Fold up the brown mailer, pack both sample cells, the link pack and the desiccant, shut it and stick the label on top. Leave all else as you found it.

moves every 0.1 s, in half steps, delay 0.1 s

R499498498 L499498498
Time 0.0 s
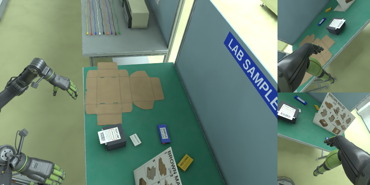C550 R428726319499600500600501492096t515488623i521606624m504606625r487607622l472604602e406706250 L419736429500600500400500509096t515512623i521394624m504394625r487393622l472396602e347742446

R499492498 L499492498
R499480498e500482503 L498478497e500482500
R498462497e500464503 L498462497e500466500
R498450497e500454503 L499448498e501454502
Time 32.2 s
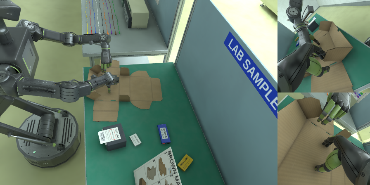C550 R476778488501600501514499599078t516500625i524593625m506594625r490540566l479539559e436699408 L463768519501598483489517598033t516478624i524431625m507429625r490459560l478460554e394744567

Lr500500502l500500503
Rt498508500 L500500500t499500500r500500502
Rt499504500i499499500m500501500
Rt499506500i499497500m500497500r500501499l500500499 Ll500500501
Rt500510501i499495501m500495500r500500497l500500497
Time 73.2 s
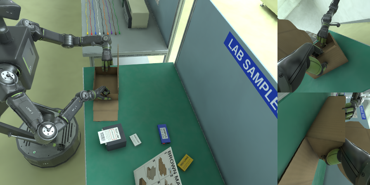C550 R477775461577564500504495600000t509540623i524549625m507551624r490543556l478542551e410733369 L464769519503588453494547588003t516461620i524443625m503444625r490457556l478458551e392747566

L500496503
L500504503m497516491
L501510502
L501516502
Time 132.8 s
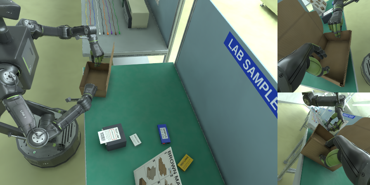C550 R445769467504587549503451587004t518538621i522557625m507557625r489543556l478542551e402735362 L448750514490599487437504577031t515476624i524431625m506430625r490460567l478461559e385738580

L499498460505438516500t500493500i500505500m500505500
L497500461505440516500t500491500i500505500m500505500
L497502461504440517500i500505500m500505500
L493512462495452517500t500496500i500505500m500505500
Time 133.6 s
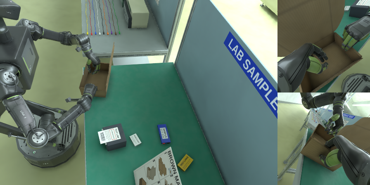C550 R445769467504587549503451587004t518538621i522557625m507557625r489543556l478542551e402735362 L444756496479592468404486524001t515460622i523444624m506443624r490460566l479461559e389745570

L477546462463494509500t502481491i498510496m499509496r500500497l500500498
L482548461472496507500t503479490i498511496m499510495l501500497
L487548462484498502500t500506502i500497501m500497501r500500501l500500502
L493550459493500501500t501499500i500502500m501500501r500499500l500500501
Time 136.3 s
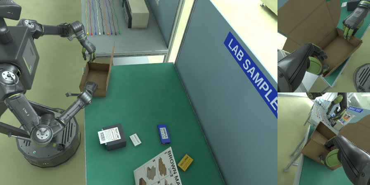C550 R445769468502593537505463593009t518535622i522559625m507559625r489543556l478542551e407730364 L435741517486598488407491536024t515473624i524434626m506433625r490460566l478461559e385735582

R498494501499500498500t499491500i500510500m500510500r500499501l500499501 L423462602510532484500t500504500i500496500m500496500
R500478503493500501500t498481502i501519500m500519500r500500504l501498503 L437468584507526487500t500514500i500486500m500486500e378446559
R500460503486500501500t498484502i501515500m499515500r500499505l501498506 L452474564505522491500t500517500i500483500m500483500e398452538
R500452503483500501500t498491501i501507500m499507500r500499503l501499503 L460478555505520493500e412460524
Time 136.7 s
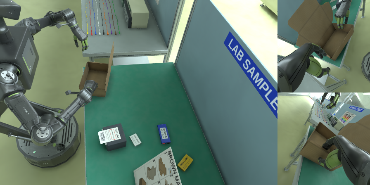C550 R445766469502594534505466594034t516523623i522572625m507572625r490542558l478540553e408728364 L421734538496600497416499554047t515484625i524422626m506422625r490460566l478461559e359724598

R500446497482504499500i501502500m499502500r501498504l500500502 L467482545505516493500e430474512
R504436486478510502500t499499501r500499504l500500502 L480490523e464490503
R510430464480522503500t500496501i501504501m500504501r500499505 L492496506502502499500
R521438430487540506500i500504500r500500502
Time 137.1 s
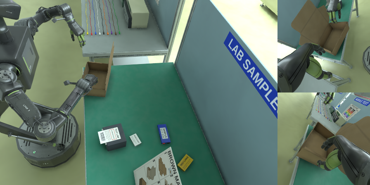C550 R446754466502598520510480597044t515517624i523576625m506577625r490540564l478540557e414720365 L415731546500600500421500561072t515497624i524409626m506409625r490460566l478461559e345718601

R528450404494554505500t500494500i500506500m500506500r500500502l500500502
R530454394497560502500t500495500
R529456395497560502500t500493500i500507500m500507500
R530454397495560504500m500505500
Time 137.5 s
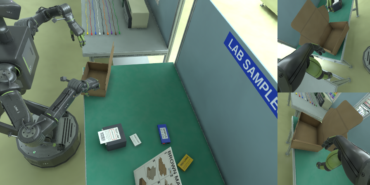C550 R452743446506599513548486587057t515511625i524583625m506583625r490540566l478540559e405710354 L415731546500600500421500561073t515497624i524409626m506409625r490460566l478461559e345719601

R531454398495558504500t500493500i500507500m500507500l501499501
R531454398494558502500
R527462412496550501500
R513478452498528501500
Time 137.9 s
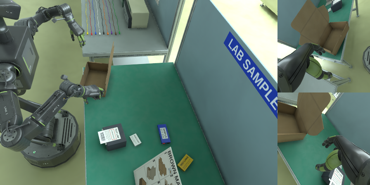C550 R459734424508600506580490559071t515504625i524590625m506590625r490540567l479539560e394704346 L415731546500600500421500561073t515497624i524409626m506409625r490460566l478461559e345718601

hold
R500498500
hold
hold
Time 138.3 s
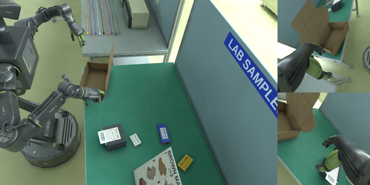C550 R460732421508600505585491553072t515503625i524590625m506591625r490540567l479539560e392702345 L415731546500600500421500561073t515497624i524409626m506409625r490460566l478461559e345718601

R498500501
R499500498 L498498497
L498498497
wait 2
B502499501
B512496503
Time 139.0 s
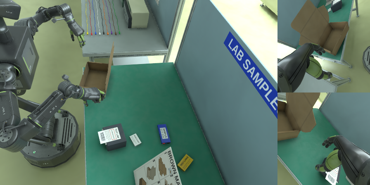C550 R460733420508600505584491553072t515503625i524590625m506591625r490540567l479539560e392702345 L415731545500600500421500561073t515497624i524409626m506409625r490460566l478461559e345718601

B526491506
B539486509
R515506496500500503500 L515502496 B548483511
B550482512
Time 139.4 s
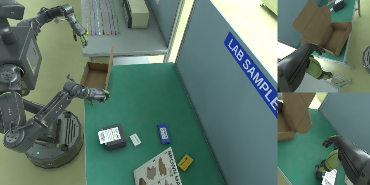C550 R469732421508600505584490554072t515503625i524590625m506591625r490540567l479539560e404702344 L423731545501600500420501560073t515497624i524409626m506409625r490460566l478461559e353718599

B546484511
B537487509
B523492506
hold
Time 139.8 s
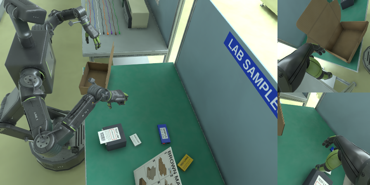C550 R494733419507600505582492557072t515503625i524590625m506591625r490540567l479539560e428702341 L443732542500600500418499557073t515497624i524409626m506409625r490460566l478461559e369718595

hold
hold
R501500502
hold
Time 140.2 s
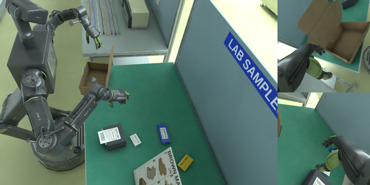C550 R493732420508600505581491557072t515503625i524590625m506591625r490540567l479539560e430702341 L442731542501600500418500557073t515497624i524409626m506409625r490460566l478461559e370719595

hold
hold
hold
hold
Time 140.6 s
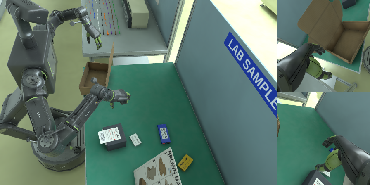C550 R495733420507600505582491557072t515503625i524590625m506591625r490540567l479539560e431702341 L444731542500600500418500557073t515497624i524409626m506409625r490460566l478461559e370718595

hold
R545512482494508499500t500498500i500501500m500501500
R591524466490518500500i500502500m500502500
R611532460488522502500t500498500i500502500
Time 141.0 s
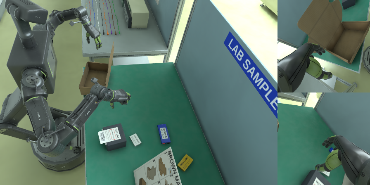C550 R498733419508600503583492556073t515503625i524591625m506591625r490540567l479539560e432703342 L443731542500600500418500557073t515497624i524409626m506409625r490460566l478461559e370718595

R611532460489522499500t500498500i500502500m500502500
R610532458488520497500i500502500m500502500
R607528458488520497500t500498500i500502500m500502500
R607526458488522497500e554504552
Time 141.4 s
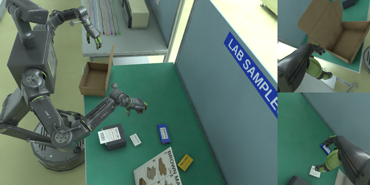C550 R522741410507600494590497543078t515500625i524593625m506593625r490540567l479539560e443707350 L444731542500600500418500557073t515497624i524409626m506409625r490460566l478461559e370718595

R608528459488522497500t500498500i500502500m500502500
R608528459488522497500
R606528459488522497500t500498500i500502500m500502500
R595524462488518497500
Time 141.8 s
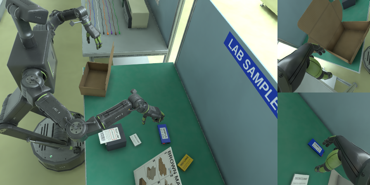C550 R545747401505599485596500528082t515498625i524595625m506595625r490540567l479539560e455708363 L444731542500600500418500557073t515497624i524409626m506409625r490460566l478461559e370718595

R585520468489516496500
R568514474489514496500
R539506484
hold
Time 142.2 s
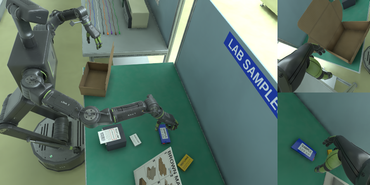C550 R564753394503597477599501516085t515497625i524596625m506596625r490540567l479539560e465707381 L444731542500600500418500557073t515497624i524409626m506409625r490460566l478461559e370718595

R499496496
hold
hold
R500502503i500499500m500499500
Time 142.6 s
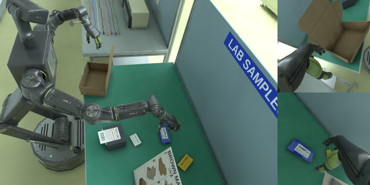C550 R565753393504597476599500516085t515497625i524597625m506596625r490540567l479539560e466707383 L443731542500600500418500557073t515497624i524409626m506409625r490460566l478461559e370718595

R499528518t500503500i500498500m500498500r500500499l500500499
R498554532t500510501i500495501m500495500r500500497l500501498
R498568540t500503500i500498500m500498500r500500499l500500499
R500564536t501513501i500492501m500493500r500500498l500500499
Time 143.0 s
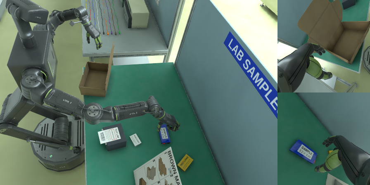C550 R565759397504597476599500516079t515500625i524594626m506594625r490540566l479539559e466710385 L444731542500600500418500557073t515497624i524409626m506409625r490460566l478461559e370718595

R499556524t500497499i500501499m500501500r500500501l500500501
R497548510t500496499
R497544500
R498540497i500502500r500500501
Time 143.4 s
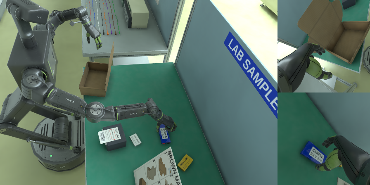C550 R566772402504597476599500515074t515503625i524592625m506592625r490540565l478539559e467715391 L444731542500600500418500557073t515497624i524409626m506409625r490460566l478461559e370718595

R499524498
hold
R497498500
hold
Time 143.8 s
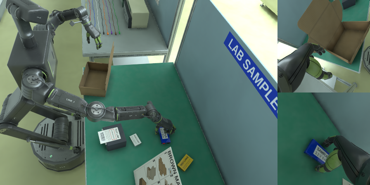C550 R566778402504597476599500515079t515500624i524594625m506594625r490540566l478539559e467718393 L444731542500600500418500557073t515497624i524409626m506409625r490460566l478461559e370718595

hold
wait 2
R499502498
R499504498
hold
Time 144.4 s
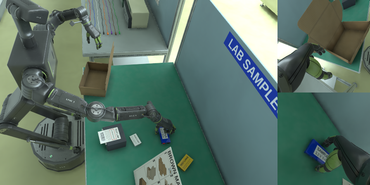C550 R566778402504597476599500515079t515500624i524594625m506594625r490540566l478539559e467718393 L444731542500600500418500557073t515497624i524409626m506409625r490460566l478461559e370718595

R497500500
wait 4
Ri500499500
R498498497
hold
hold
R496498498
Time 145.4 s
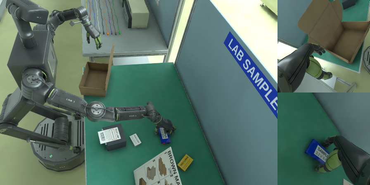C550 R566779402504597476599500516079t515500624i524594625m506594625r490540566l478539559e467718394 L444731542500600500418500557073t515497624i524409626m506409625r490460566l478461559e370718595

hold
Rt500506500i500494500m500495500
hold
Rt500506500i500494500m500495500
